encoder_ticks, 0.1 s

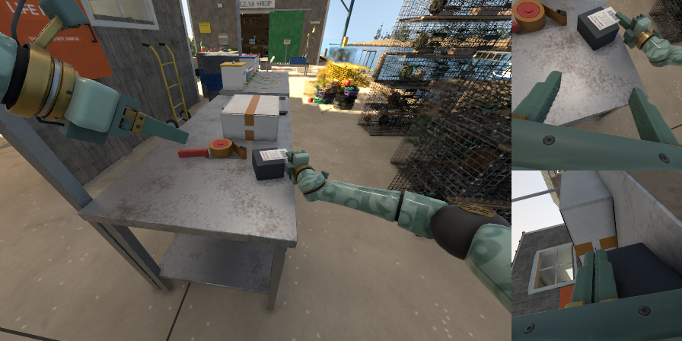R joints 89 28 -94 75 -11 -46 29, 807 -130 838, 98 19 -10, -10 -3 -99, 0. L joints 148 62 -96 130 -107 70 21, 514 159 1079, 63 -44 -64, -57 -82 0, 77. Torso joints 161. Base. Head 0 38. Camera 238 0 1204, 79 0 -61, 0 -100 0
3066,2362,981,2899,1922,1529,2380,0,3727,2758,957,3525,835,2845,2291,77,161,0,0,2048,2049,2478

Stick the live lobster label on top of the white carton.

3068,2363,978,2900,1929,1531,2375,0,3727,2757,957,3524,835,2845,2291,77,161,0,0,2048,2048,2478
